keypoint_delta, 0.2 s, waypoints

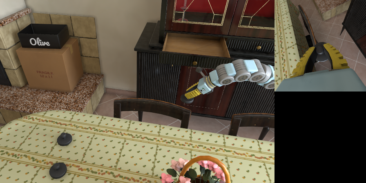R 279 694 888, -63 73 25, 37 1 93, 19. Base. Camera 810, 0 61 80, 100 -1 0

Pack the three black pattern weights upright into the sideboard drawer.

R499499499505499514494499487 B484505491
